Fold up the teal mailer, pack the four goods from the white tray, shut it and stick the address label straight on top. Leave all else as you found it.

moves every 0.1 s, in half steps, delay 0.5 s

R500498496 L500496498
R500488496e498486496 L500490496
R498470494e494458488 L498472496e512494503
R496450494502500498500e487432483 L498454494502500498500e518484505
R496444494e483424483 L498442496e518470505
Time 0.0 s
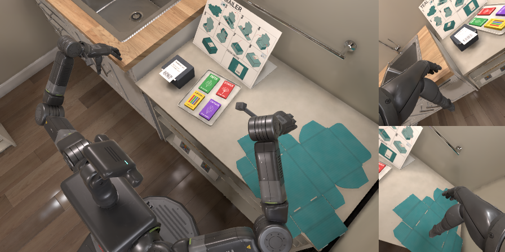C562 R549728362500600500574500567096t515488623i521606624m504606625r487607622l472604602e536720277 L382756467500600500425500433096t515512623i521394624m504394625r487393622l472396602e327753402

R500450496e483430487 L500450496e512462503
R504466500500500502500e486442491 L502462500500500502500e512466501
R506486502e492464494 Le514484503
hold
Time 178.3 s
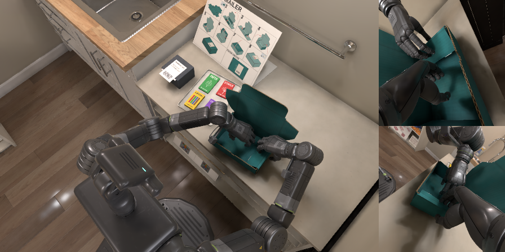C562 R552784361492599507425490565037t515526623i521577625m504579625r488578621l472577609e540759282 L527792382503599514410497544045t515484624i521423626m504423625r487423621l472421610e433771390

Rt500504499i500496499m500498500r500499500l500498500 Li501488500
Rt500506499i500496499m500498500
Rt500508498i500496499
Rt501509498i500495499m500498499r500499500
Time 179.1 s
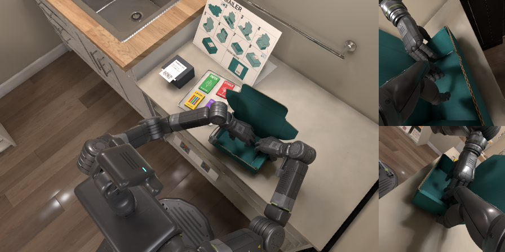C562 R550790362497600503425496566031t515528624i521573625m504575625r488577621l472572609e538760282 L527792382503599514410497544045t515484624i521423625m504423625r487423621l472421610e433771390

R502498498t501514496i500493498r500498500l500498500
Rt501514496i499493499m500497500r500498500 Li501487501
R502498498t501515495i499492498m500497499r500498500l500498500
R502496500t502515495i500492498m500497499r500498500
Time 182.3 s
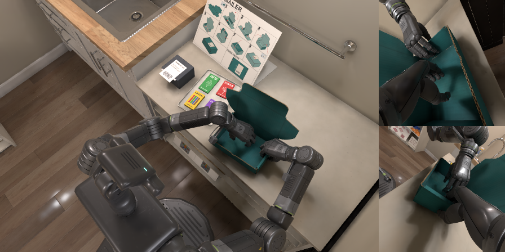C562 R553789361489599509425486565004t515541623i521559625m504560624r488561621l472563609e539761281 L527792382503599514410497544045t515484624i521423625m504423625r487423621l472421610e433771390

R494496506489502482500t505534480m500493496l500497499 L492518500t499496500i500504500m500505500r500505500l500504500
R494500504487502485500 L492502502t499496500i501504500m500505500r500505500
R494502504487502485500 L492478498502498502500t500496500i501503501m500505500r500505500l500504500
L491446482499484484500t500495500m500505500r500505500l500505500
L492416460498468460500t500495500i500504500m500505500r500505500
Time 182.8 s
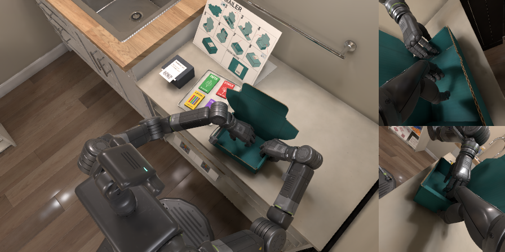C562 R552789361491599507425489565004t516541623i521559625m504560624r488561621l473562610e539760281 L527792382503599514410497544038t516480624i521426625m504427625r487427621l472423610e433771390

R494502492 L487410438496458446500t500495500i500506500m500505500r500505500l501505500
R492502488498504500500 L487414426494456442500t500495500i500506500m500505500r500505500l501506500
R489502486498506500500 L489424418491456440500t500496500i500505500m500505500r500505500l500506500e469562431
R490502488500506500500 L496432412491456440500t500495500i500506500m500505500r500505500l500506500e475552435
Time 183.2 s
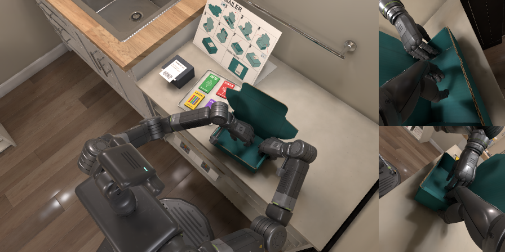C562 R552790361501600499424502565004t516541623i521559625m504560623r488561620l472561609e539759283 L527792382502599514410495543029t515475625i521430625m504433625r487433621l472427610e434771390

R490502488500506498500 L510450407491458438500t500495500i500506500m500505500r500505500l500506500e487542434
R490502488 L528466405491458438500t500495500i500506500m500505500r500505500l500506500e499536428
R492502488498506500500 L549498416489458438500t500495500i500506500m500505500r500505500l500506499e509536420
R492502488 L563520433492460442500t500495500i500506500m500504500l500505499e517526419
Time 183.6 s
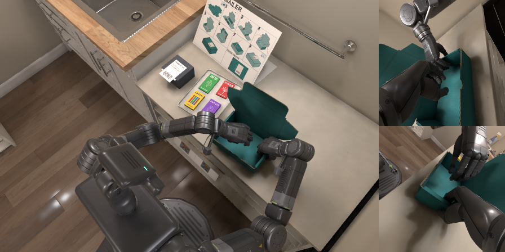C562 R551790360503600497425504566003t516541623i521560625m504560623r488561620l472560609e539760281 L526774370532594516406529517015t515469625i521437626m504440625r487440622l473435610e425782382

R494502492500504500500 L548524458494474460500t500495500i500505500e514516443
L523512479t501490497i499506498m500503499l500502500e507506472
L502500496500498494500t502480492i499512495m500505497e502502494
Lt502483493i499510496
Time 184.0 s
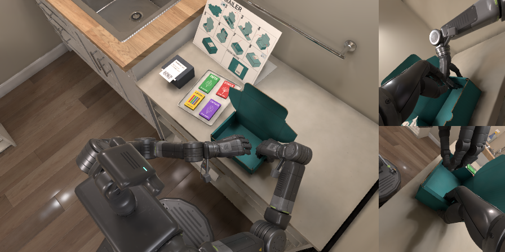C562 R549790359503600497428504569003t516541623i521560625m504560623r488561620l473560609e539761279 L529766356558579522421560492004t515463625i521443626m504446626r487446622l472442610e424788372

Lt502488496i499506498m500502499
L498498500t501496498i500501499m500499500
Lt501499500i501500500
Rt504533481i499482493m501492497l500499500 Lt501498499
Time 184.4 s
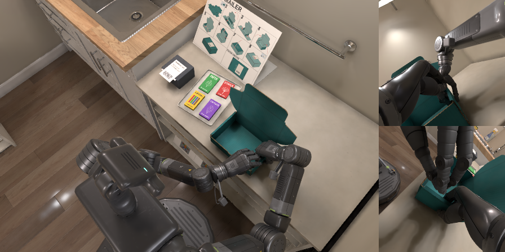C562 R549790357503600498429504571003t516542623i521560625m504560623r488560620l473560609e538763277 L538768347572562531443578476000t515458624i521449626m504450625r487449622l472447609e426791361

hold
Lt500497499i500499500
Lm500501500
hold
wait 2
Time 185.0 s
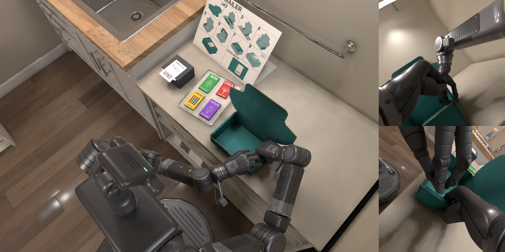C562 R549790357503600498429504571003t516542623i520560625m504560623r488560620l472560609e538763277 L538768347572562531443579476000t514459624i522450625m504450625r487449622l472447609e426791361

hold
L496506504
L496514508500498500500
L495520512
L494520510500498500500
L496524508500498500500t501497499
L498530504
L498534500
L498536498e486504499
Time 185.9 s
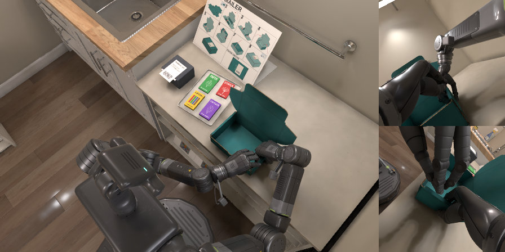C562 R548790357503600498429504571003t516542623i520560625m504560623r488560620l472559609e538763277 L538770348572562531443579476000t514459624i522451625m504450625r487449622l472447609e425792361

L498544500t501490496i499505498m501503499e486504501
L500550502t503480490i499513494m501508496
L502546504t505475484i498519490m501512493
Lt504477483i496520489m501517492r500504500l500502500
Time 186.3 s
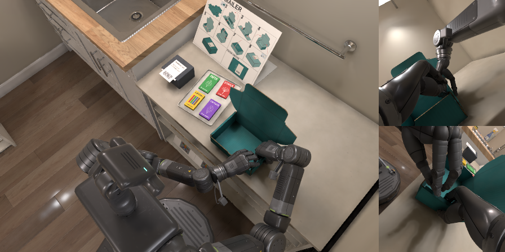C562 R548790357503600498429504571003t516542623i520560625m504560623r488560620l472559609e538763277 L538774349572562532443579475000t514459624i522450625m504450625r487449622l472447609e423793361

Lt504484489i496519490m502512494r501500500l501500500
Lt505484489i499523489r500499500l500499500
Lt505484489
Rt503526487i501486495m500494497r500500501
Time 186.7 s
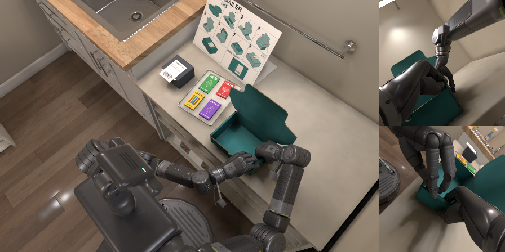C562 R548790357503600497429504571003t515542623i519560625m504560623r488561620l472560609e538763277 L537777348573560532445580476000t514447619i524449626m504446627r487449622l472447609e420793360

Rt502518492i501490497m500496498r500501501 Lt506483489i498524488
Rt501513495i501493498m500497499
Rt500509497i500495499m500498500r500499500
Rt500507498i500497499m500499500 Lt506483489
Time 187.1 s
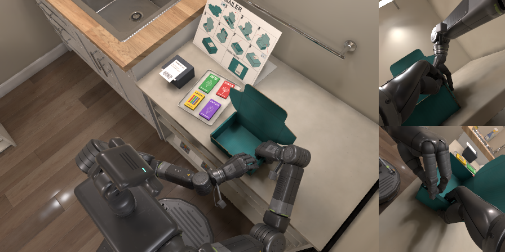C562 R548790357503600498429504571003t515542623i519560625m504560623r488561620l472560609e538763277 L537779348573560532445580476000t513440616i521447626m502448625r488450622l473448609e420794360

Rt500506498i500498499
Rt500505498l500501500
Rt501504499m501500500 Lt506485490i497523489
Rt501503499i500498500
